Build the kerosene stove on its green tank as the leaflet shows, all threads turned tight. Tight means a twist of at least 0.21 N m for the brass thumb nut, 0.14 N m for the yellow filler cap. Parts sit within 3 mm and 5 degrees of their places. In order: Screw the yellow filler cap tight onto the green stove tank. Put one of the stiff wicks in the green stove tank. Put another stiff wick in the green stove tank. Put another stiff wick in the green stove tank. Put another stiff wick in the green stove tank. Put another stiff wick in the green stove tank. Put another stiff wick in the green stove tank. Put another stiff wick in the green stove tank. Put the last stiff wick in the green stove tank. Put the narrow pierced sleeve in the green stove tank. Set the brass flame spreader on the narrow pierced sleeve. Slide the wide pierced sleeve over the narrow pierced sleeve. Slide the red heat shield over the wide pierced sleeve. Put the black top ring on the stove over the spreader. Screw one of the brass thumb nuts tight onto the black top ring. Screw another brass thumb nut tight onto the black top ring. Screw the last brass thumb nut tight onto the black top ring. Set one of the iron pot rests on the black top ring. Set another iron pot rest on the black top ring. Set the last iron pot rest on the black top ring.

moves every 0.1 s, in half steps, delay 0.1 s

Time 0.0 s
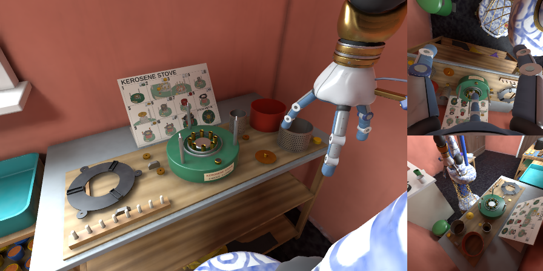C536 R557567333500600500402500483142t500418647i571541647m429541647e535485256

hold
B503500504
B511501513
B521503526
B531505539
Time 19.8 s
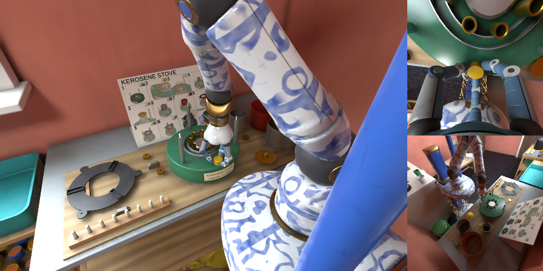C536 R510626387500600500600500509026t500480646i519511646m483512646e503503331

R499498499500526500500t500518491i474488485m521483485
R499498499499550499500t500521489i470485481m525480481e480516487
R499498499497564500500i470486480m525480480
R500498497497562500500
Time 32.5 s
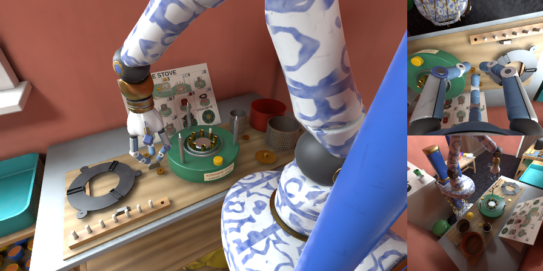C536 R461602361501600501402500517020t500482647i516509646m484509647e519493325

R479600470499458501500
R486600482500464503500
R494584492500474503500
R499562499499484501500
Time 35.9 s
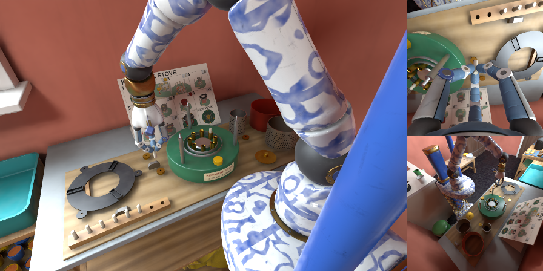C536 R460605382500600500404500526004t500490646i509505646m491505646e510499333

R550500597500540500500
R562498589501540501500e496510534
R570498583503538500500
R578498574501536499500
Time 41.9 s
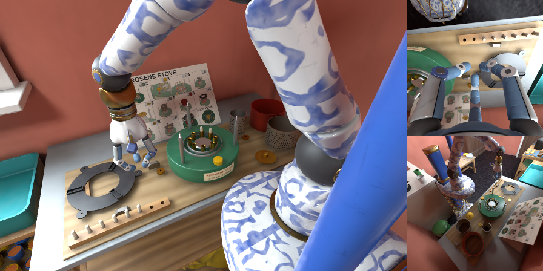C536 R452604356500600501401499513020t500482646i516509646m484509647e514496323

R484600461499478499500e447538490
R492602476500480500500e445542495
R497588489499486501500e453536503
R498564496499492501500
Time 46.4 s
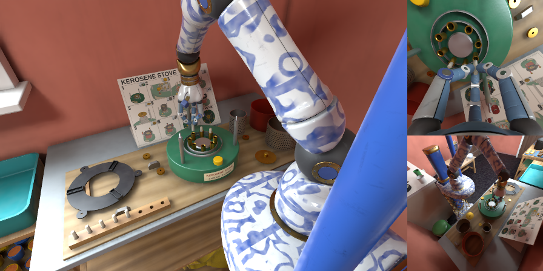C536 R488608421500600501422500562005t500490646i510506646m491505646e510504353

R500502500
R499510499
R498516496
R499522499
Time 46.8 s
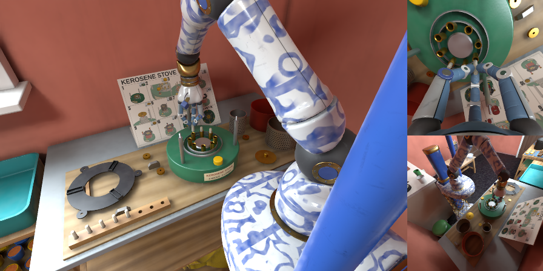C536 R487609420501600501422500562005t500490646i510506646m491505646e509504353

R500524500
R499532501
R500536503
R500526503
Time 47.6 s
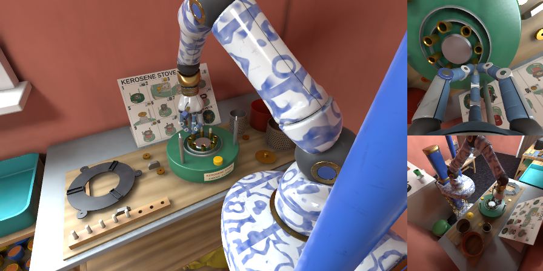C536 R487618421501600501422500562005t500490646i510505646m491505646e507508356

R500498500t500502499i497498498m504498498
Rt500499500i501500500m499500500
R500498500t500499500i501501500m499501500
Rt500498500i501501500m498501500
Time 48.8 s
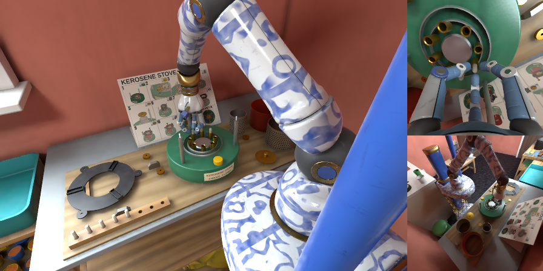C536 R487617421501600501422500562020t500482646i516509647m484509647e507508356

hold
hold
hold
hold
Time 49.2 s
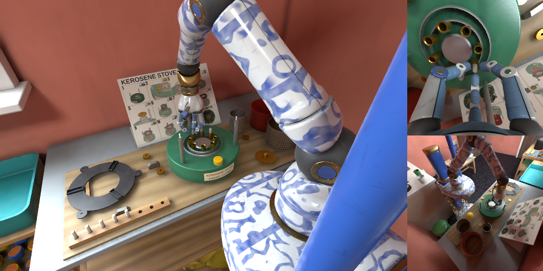C536 R487617421501600501422500562020t500482646i516509647m484509647e507508356

hold
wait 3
R499484499
R494470495500498500500
R469476474500494500500
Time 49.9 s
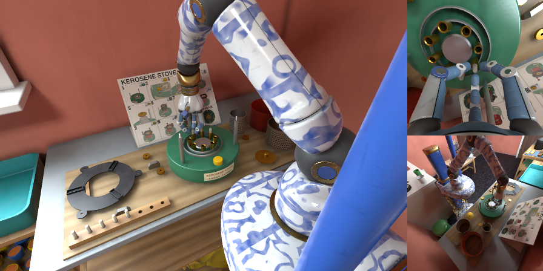C536 R487616421501600501422500562020t500482646i516509647m484509647e507507356

R441496454500488500500e483498468
R422510437500482500500e474504463
R419516429500478500500e474506463
R422516426500474500500e477508463
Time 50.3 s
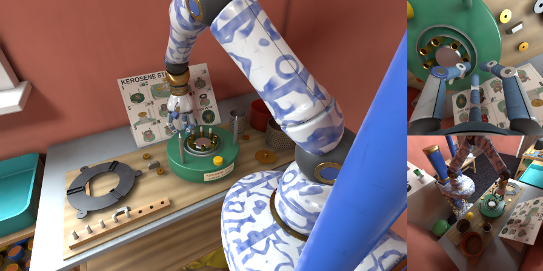C536 R477614412500600501417500556020t500482646i516509647m484509647e505506350

R423516424500472500500e479508464
R424516420499470501500e480508465
R430516417499470501500
R435516414499468501500
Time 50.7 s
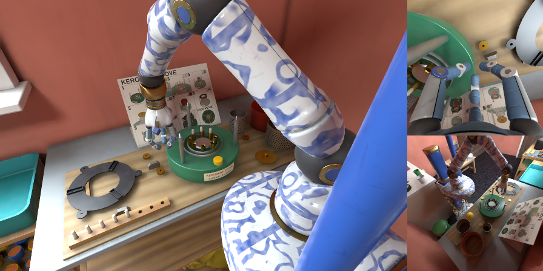C536 R461618396501600501408500538020t500482646i516509647m484509647e500508342

R442516409500468500500
R450518403500470500500
R460518398499470501500
R470516397499472501500
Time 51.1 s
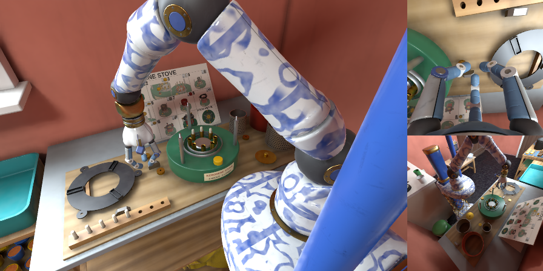C536 R448622377501600501401500517020t500482646i516509647m484509647e497509334

R478514393500474500500e501496449
R481514393500476500500e499498448
R483516400500480500500e499502453
R488526427499486501500e493508469
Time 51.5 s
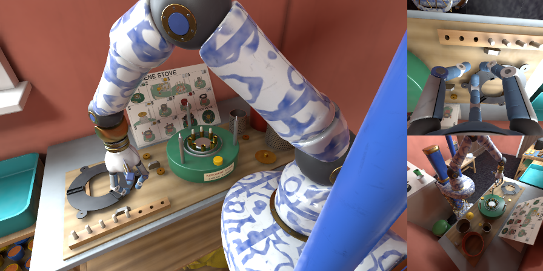C536 R443625355500600501400500498020t500482646i516509647m484509647e497508324

R494532456499490501500
R496522483
R500508494
R500500500
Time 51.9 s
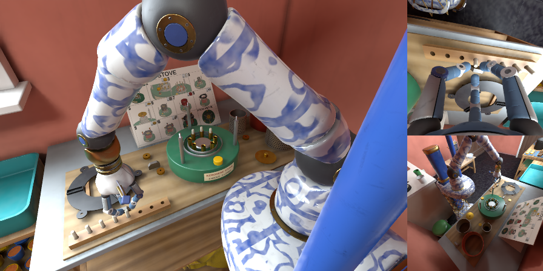C536 R441630344500600501401500490020t500482646i516509647m484509647e496510319

hold
R499502501
R499512501
R499522501t500503500i498499500m503498500
R499526501t500505500i496497500m505497500
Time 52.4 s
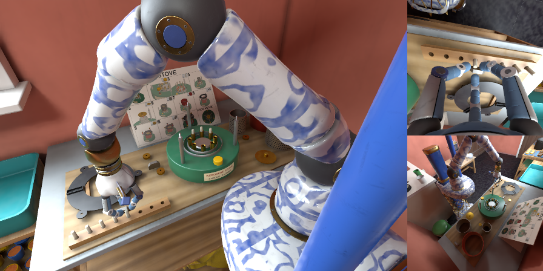C536 R441631344499600501401499490020t500482646i516509647m484509647e495511320

R500524500
R500516500t500505500i495497500m505497500
Rt500505500i495498500m505497500
Rt500505500i495498500m505497500
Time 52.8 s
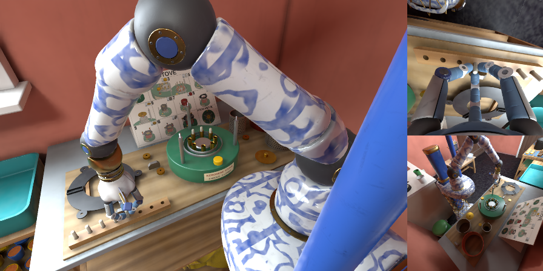C536 R441636344499600501401500490010t500487647i512507647m489506647e492513320

Rt500501500i498499499m503499499
Rt500504497i493496495m508496495
Rt500508495i488493492m513493491
R501496499t500511494i486492491m515492490
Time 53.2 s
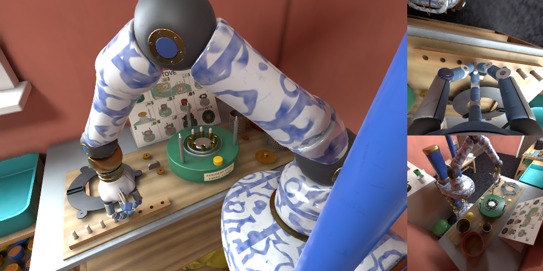C536 R441636345499600501401499490007t500489647i510506647m491505648e492513320

R501478499m514492491
R502460507m513493492
R506452535500502500500
R513456569500506500500
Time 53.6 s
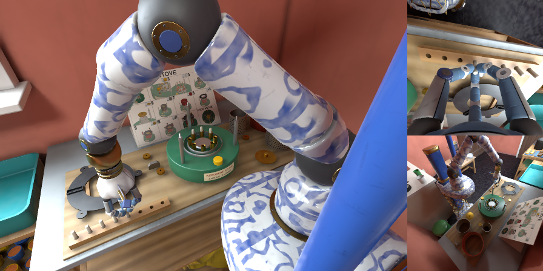C536 R441632345499600501401499490005t500490646i510505646m492504646e495511320

R520462594499510499500
R526464605500512497500
R532466608501512499500
R536466609500514500500e513494542
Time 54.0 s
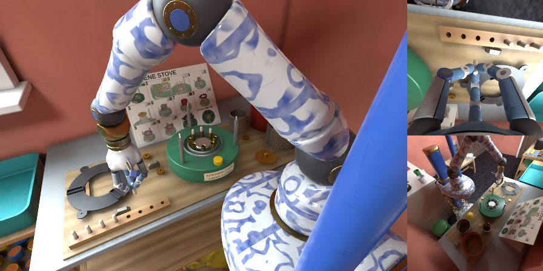C536 R445624362500600500400500496005t500490646i510505646m492505646e498508329

R543466607500516500500
R548468601500516500500
R557466595501516499500
R566466591501516499500
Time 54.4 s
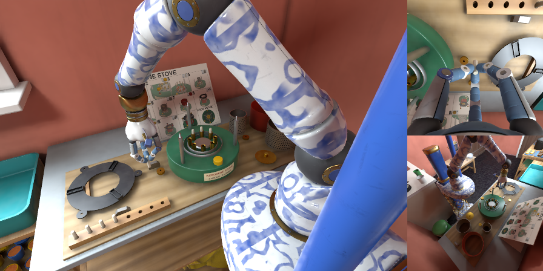C536 R453617384500600500400500507005t500490646i510505646m492505646e501506338

R579466580500514500500
R589468571500514500500
R595466565500512500500e538478518
R589472560501510499500
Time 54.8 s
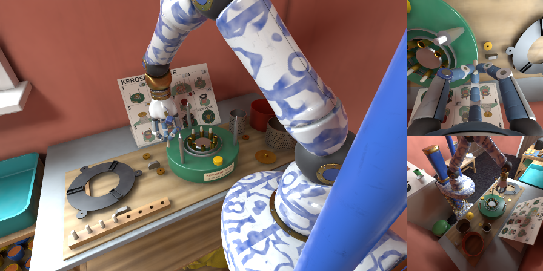C536 R469610401500600500402500517005t500490646i510505646m492505646e509502345

R568492544501508499500
R545510531501506499500
R522512515
R507506504
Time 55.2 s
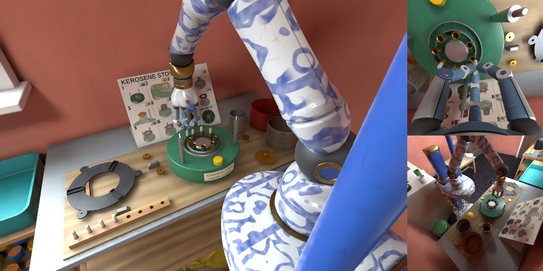C536 R484607411500600500403500523004t500490646i510505646m492505646e513500349

hold
hold
R499508501
R497514503
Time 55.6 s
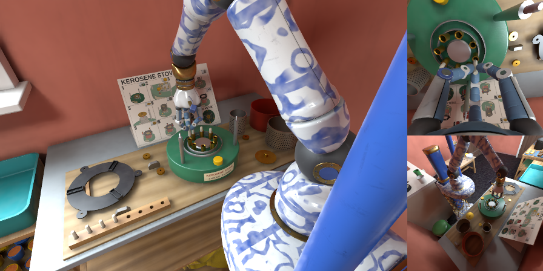C536 R485608412500600501403500524004t500490646i510505646m492505646e513500349

R499518501
R500520500
R501522499
R500526500
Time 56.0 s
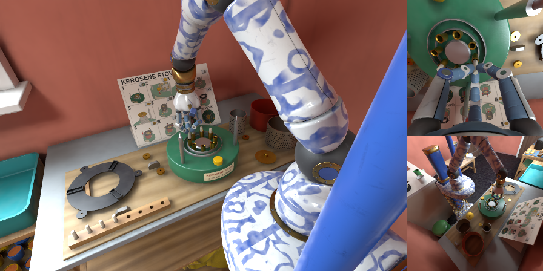C536 R484612412501600501403500524004t500490646i510505646m492505646e512502351

R500530500
R500532500
R500522500
hold
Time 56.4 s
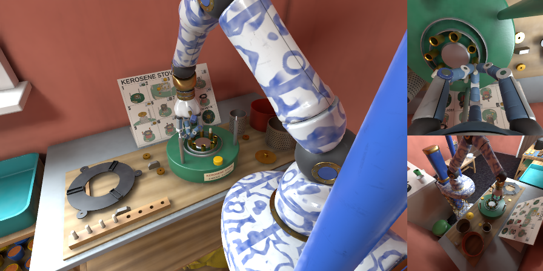C536 R484618412501600501403500524004t500490646i510505646m492505646e510504353

hold
hold
R500498500t500508496i490494494m510495494
Rt500503498i497498498m503498498
Rt500499500i501500500m499500500
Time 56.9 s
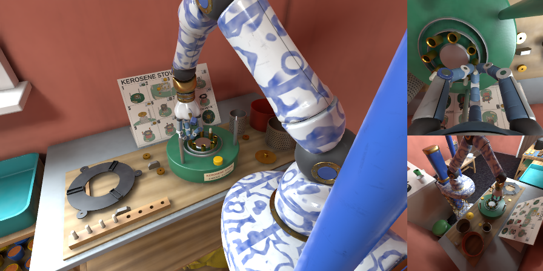C536 R484619412501600501403500524005t500490646i510505646m492505646e509504353

Ri501501500m499500500
Rt500498500i501501500m499501500
Rt500498500i502501500m498501500
Rt500494500i505503500m494504500
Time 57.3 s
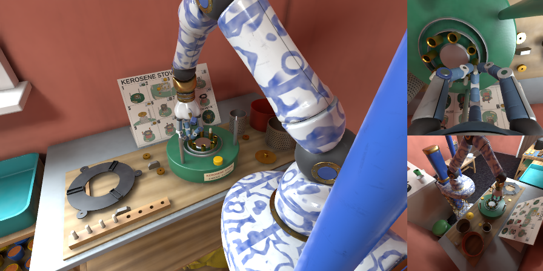C536 R484619412500600501403500524009t500488646i512506647m490505647e509504353

hold
Ri503502500
hold
hold
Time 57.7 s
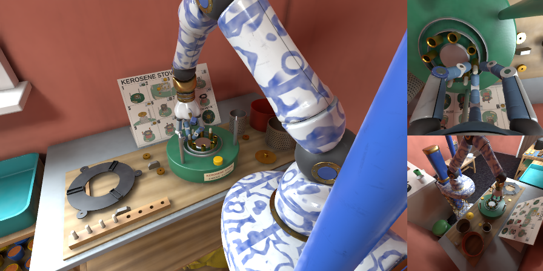C536 R484619412500600501403500524020t500482646i516509647m485509647e509504353

hold
hold
R499480499
R493464493500498500500
R466472475500492500500
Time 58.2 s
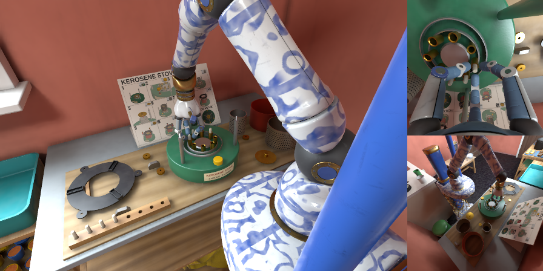C536 R484616412500600501403500523021t500482646i516509647m484509647e510504353

R433492455500484500500
R412510439500478500500e469510469
R411518429500474500500e463514466
R414522422500472500500e467516467
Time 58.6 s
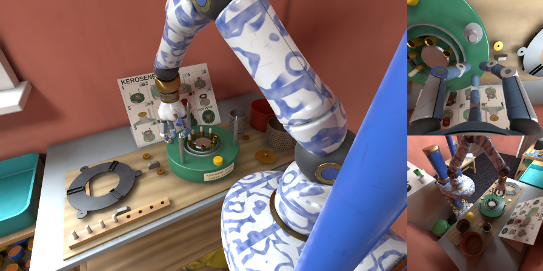C536 R470615402501600501401500511021t500482646i516509647m484509647e508503347

R419524417499470501500e472516469
R425524413499468501500
R428524410499466501500
R433524404500466500500
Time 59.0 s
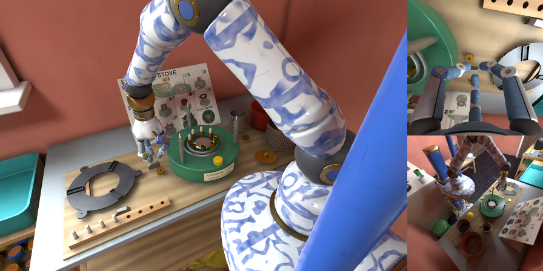C536 R454620384500600501401500489021t500482646i516509647m484509647e501507340

R439524401500466500500
R445522398500468503500
R450524395499470501500
R457522393499474501500e481516450
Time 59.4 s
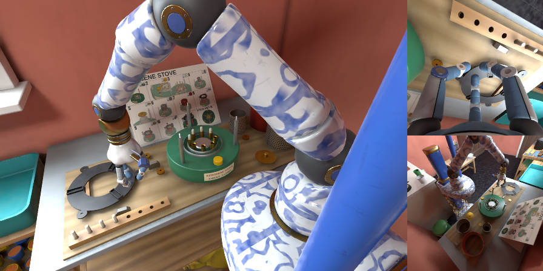C536 R441626363500600501406500466021t500482646i516509647m484509647e496510333

R463522395500478500500e482516448
R472518412500482500500e488512459
R482514437499488501500e492510473
R490506466e498504485
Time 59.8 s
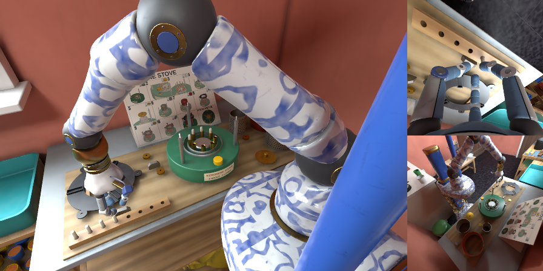C536 R434630343500600501412501452021t500482646i516509647m484509647e493513323

R497500486e500500494
R499500499500500500500e501500501
hold
R501500501
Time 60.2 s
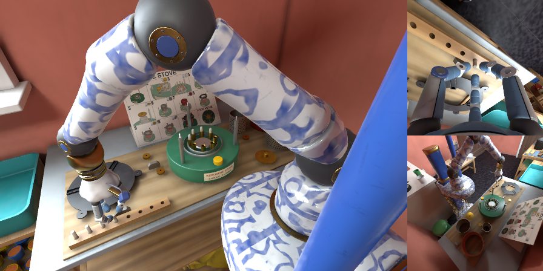C536 R433631340500600500413500451021t500482646i516509647m484509647e492514321

R501500501
R501510501
R500520503t500502500i498499500m503498499
R500526503t500505500i496498500m505497499
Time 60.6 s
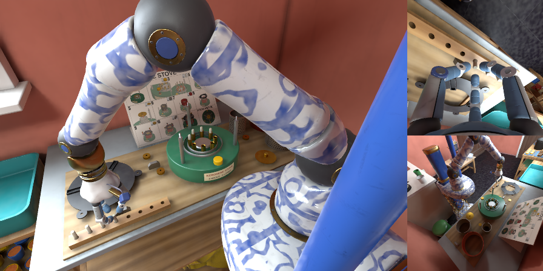C536 R434632340500600500413500451021t500482646i516509647m484509647e492514321

R500524500m505497500
R500516500t500505500i496498500m504498500
Rt500505500i496497500m504498500
Ri496497500m505497500
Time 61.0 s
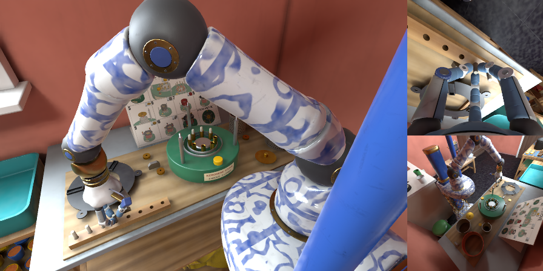C536 R434636341500600500413500451010t500487646i512507647m489506647e490517322

Rt500505500i495497500
Rt500502499i496498498m504498498
Rt500506496i491495494m508495494
R501498499t500510493i486492490m513492490
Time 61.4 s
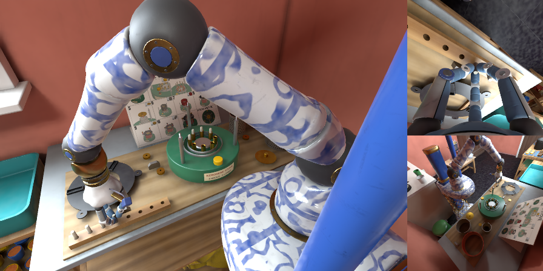C536 R434636341500600500413500451006t500489647i510506648m490506647e490516322

R500480500m513492491
R501458501500502500500t500510495i487493492m513493492
R505434507500508500500
R509422517500514500500
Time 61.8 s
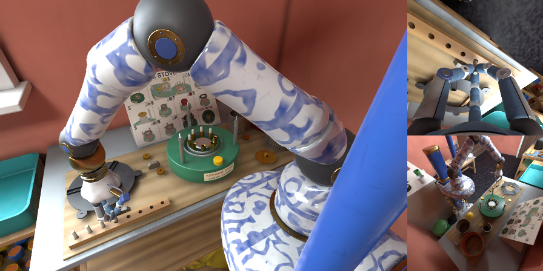C536 R434631341500600500412500452004t500490646i509505646m491505646e492514321

R523420540500520500500
R537430564500526500500
R547444581500532500500e536466520
R552456588499536499500e529474521
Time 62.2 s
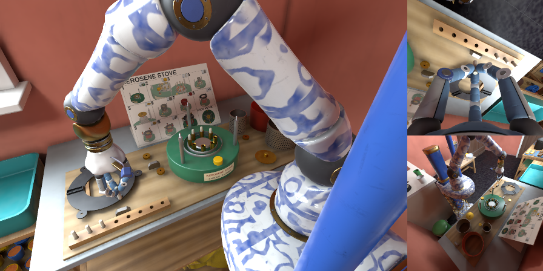C536 R439615350499600500406499467004t500490646i509505646m491505646e500506324

R555464588500538497500
R560466588501540499500
R563464585501542499500
R566464582500542500500
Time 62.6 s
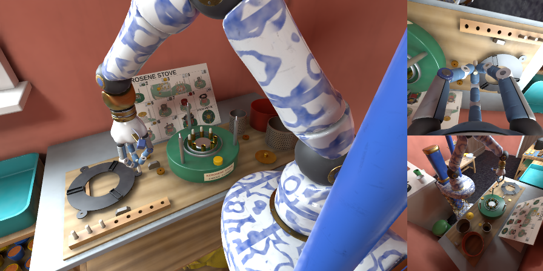C536 R451607369499600500400499494004t500490646i509505646m491505646e507500329

R567464581500542500500
R573464577501542499500
R577464573501540499500e529484513
R581466569500540497500e530486511
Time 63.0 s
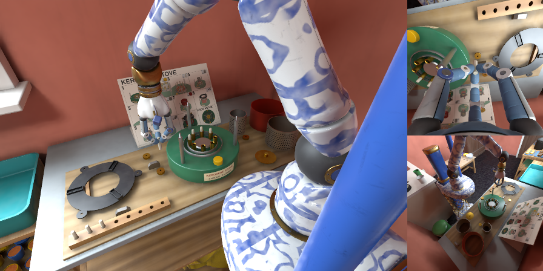C536 R465599386499600501403499524004t500490646i509505646m491505646e514496334

R584472566499538499500e528488514
R585486564500534500500
R575522555501530499500
R559556543501526499500
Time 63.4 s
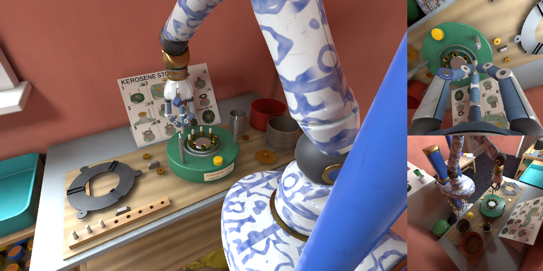C536 R480595398499600500411499546004t500490646i509505646m491505646e520493337

R532566527501520499500i488492492m513494493
R513556512501514499500
R504534501
hold
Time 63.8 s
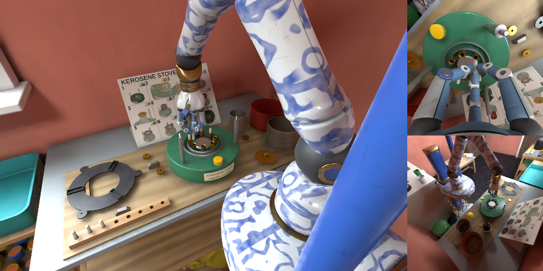C536 R489608404501600501420500560005t500490646i510505646m491505646e516497342

hold
hold
hold
R498508496
R497518494
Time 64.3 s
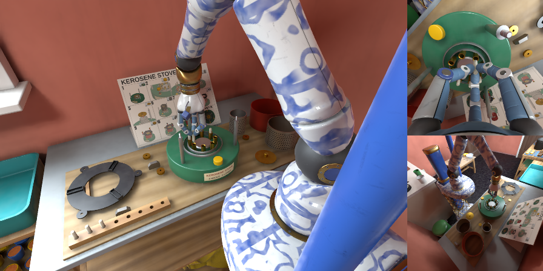C536 R489608404501600501420500560005t500490646i510505646m491505646e515497342

R497522497
R499524501
R500532503
R500536503
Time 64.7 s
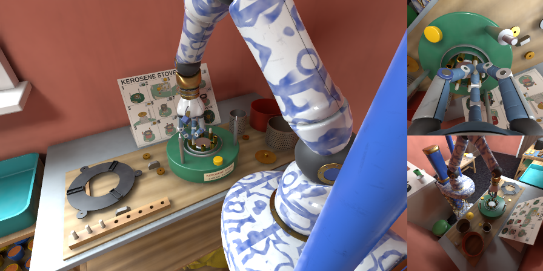C536 R489612403501600501420500560005t500490646i510505646m491505646e513499344

R500526503
hold
hold
hold
